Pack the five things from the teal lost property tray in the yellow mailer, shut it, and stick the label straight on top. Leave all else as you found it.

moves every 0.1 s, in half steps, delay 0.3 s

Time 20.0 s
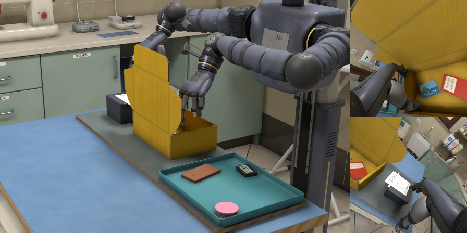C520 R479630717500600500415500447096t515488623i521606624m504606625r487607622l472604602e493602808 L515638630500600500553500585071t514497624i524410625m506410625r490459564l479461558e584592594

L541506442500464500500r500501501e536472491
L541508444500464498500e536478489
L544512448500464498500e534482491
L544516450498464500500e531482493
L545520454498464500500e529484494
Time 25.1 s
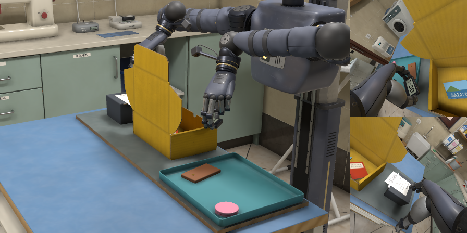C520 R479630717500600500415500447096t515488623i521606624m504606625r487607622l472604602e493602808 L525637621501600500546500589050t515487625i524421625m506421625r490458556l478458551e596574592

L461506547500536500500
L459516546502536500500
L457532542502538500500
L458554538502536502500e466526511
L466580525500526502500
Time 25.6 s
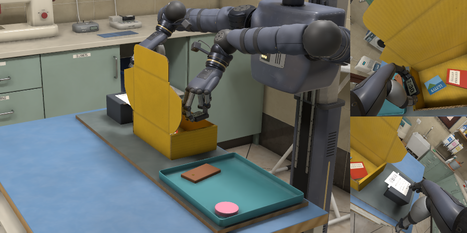C520 R479630717500600500415500447096t515488623i521606624m504606625r487607622l472604602e493602808 L514638634501600500573500568050t515487625i524421625m506421625r490458556l478458551e589575594

L478594515500514500500t500488498r500499499
L489576504500506500500
L496546499
L500520498
hold
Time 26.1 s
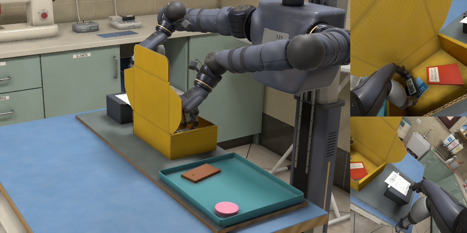C520 R479630717500600500415500447096t515488623i521606624m504606625r487607622l472604602e493602808 L506657640501600500586499551050t515487624i524421625m506421625r490457556l478458551e581585596

hold
hold
L500502500t500494500i500503500m500503500
L500504500t500500501i500501500m500501500
Lt500502500i500498500m500499500
Lt500502500i500497500m500497500
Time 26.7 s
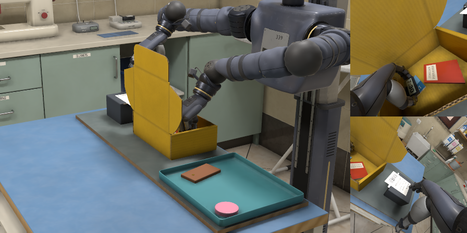C520 R479630717500600500415500447096t515488623i521606624m504606625r487607622l472604602e493602808 L506660640500600500586500551050t515487624i524421625m506421625r490457556l478458551e580587596

L502498500t500503499i500496500m500496500
L502490500t500507500i500492500m500492500r500501502l500501501
L502468500t500507500i500491500m500491500r500502506l501503503e506476499
L506444499r500501504l500501504e515466496
L515422492500504500500m500497500r500503504l500501503e532456491
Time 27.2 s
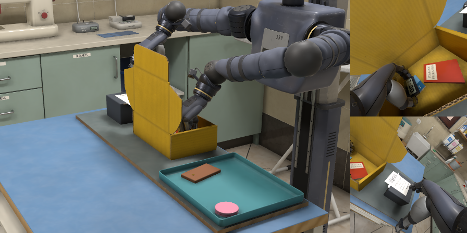C520 R479630717500600500415500447096t515488623i521606624m504606625r487607622l472604602e493602808 L506660640500600500586500551060t514492624i524416625m506416625r490457556l478458551e580587596

L525412480500508500500r500501505l501501506e553452484
L537422457500512500500e579464474
L546444434502518500500r500499503e602486467
L553470419502522500500r500500502e619502465
L554488411500522500500r500500501
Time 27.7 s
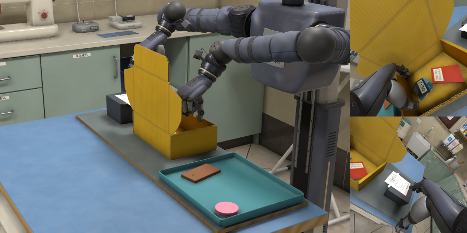C520 R479630717500600500415500447096t515488623i521606624m504606625r487607622l472604602e493602808 L512639633500600500589500545072t514497624i524410625m506410625r490460565l479461559e592576593

L549500406500524500500
L543506405500524500500
L535510402500524500500
L527514399498524500500
L518516397498524500500
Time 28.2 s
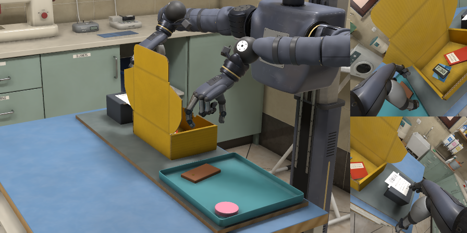C520 R479630717500600500415500447096t515488623i521606624m504606625r487607622l472604602e493602809 L524637612500600501596500527072t514497624i524410625m506410625r490460566l479461559e622581586

L512518397498524500500e522512501
L508522396500524500500
L505522398500524500500
L505522398498524500500
L505520398498526500500
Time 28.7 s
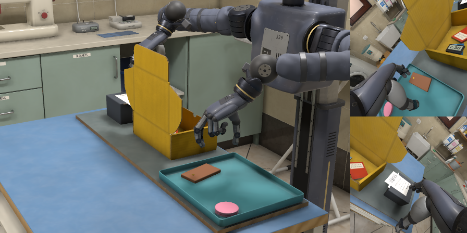C520 R479630717500600500415500447096t515488623i521606624m504606625r487607622l472604602e493602809 L529642581500600501600500504072t514497624i524410625m506410625r490460566l479461559e633587586

L505520398498526500500
L505522400498524500500
L505524402498522500500
L506528408498520500500e421522500
L504534432498516500500e429520503
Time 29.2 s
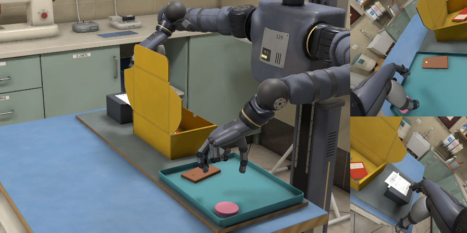C520 R479630717500600500415500447096t515488623i521606624m504606625r487607622l472604602e493602809 L530648554500600501598500481072t514497624i524410625m506410625r490460566l479461559e624592585

L502540460498510502500e453522505
L503530482
hold
L502500498
hold
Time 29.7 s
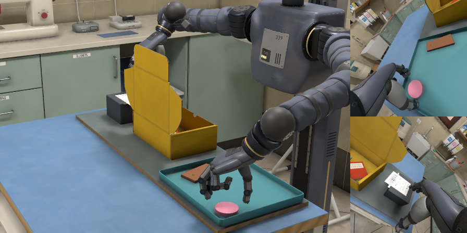C520 R479630717500600500415500447096t515488623i521606624m504606625r487607622l472604602e493602808 L531656542500600500596500471072t514497624i524410625m506410625r490460566l479461559e609598586

Lt501497500i500502500m500502500
L500512500t501495500i500505500m500505500
L502528502t500495500
L502532502t500495500i500505500m500505500
L500524500t500495500i500505500m500505500
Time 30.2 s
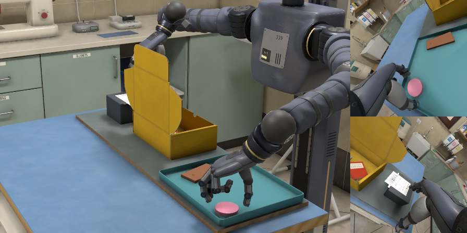C520 R479630717500600500415500447096t515488623i521606624m504606625r487607622l472604602e493602808 L531657542500600500596500472068t515495624i524412625m506412625r490460566l479461559e609598586

L498514500t500495500i500505500m500505500
Lt500495500i500505500m500505500
L502504500500500498500i500505500m500505500
Lt500496500i500505500m500505500
Lt500501500i500501500m500505500
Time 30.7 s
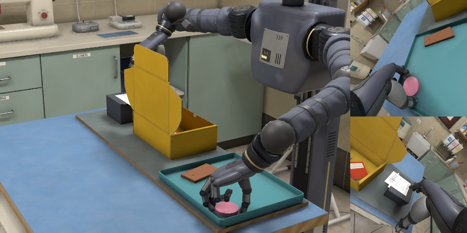C520 R479630717500600500415500447096t515488623i521606624m504606625r487607622l472604602e493602808 L531662542499600500596501472054t515488624i524419625m506419625r490460566l479461559e608601586

Lm500505500
Lt500496500i500502500m500501500
Lt501490499i500504499m500502499r500500498l500499498
Lt501486499i499506499m500503499r500500497l500500497
Lm500505499r500500497l501500497
Lt501487499i499506500m500506499r500500497l501499497
Lr500500497l501499498
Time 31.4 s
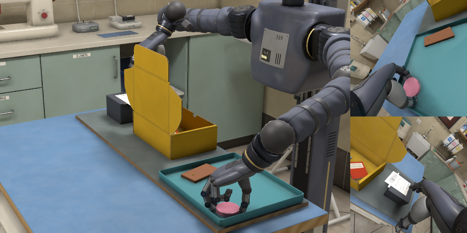C520 R479630717500600500415500447096t515488623i521606624m504606625r487607622l472604602e493602808 L531662542500600500596500472049t515486624i524422625m506423625r490460564l479461558e608601586

L500502500r500500497l500500498
L500488500i500507499r500500497l500500498
L500470502
L498444524500496500500r500499497l500499498
L498426550500490500500
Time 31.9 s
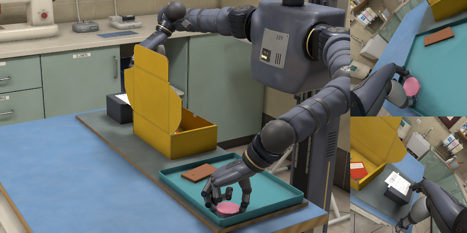C520 R479630717500600500415500447096t515488623i521606624m504606625r487607622l472604602e493602808 L531662542500600500596500472048t515486624i524422626m506423625r490460560l479460554e608600586

L498436579500486500500e577454498
L495460600500482500500i499506499r500499499l500499499
L493476612500480500500
L493478614502480500500
L493476612502480500500r499499499
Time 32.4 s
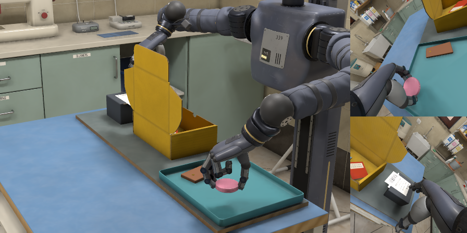C520 R479630717500600500415500447096t515488623i521606624m504606625r487607622l472604602e493602808 L531647557500600499598499481048t515486624i524423625m506423625r490459557l478459552e623591585

L493476612502478500500e521476505
L495476615502478500500
L493476614502480500500
L487480611502478500500
L479482610502478500500
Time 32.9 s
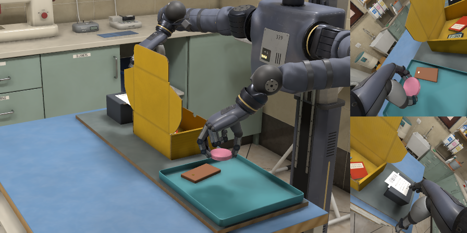C520 R479630717500600500415500447096t515488623i521606624m504606625r487607622l472604602e493603808 L529641587500600499600500501048t515486624i524423625m506423625r490458556l478458551e632586586

L469486609502478498500
L459490607500478498500
L452494604500478500500e397462511
L447498599502478500500e386464521
L443500597502480500500e378472532
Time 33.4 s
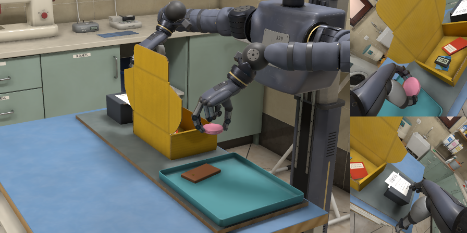C520 R479630717500600500415500447096t515488623i521606624m504606625r487607622l472604602e493603808 L524637613500600500598500518048t515486624i524423625m506423625r490458556l478458551e619580587

L441500596500480500500e376478542
L439500596500478500500e376480554
L441506596502478500500e381486565
L444524591502480502500e388502570
L446546579500482502500e399520568
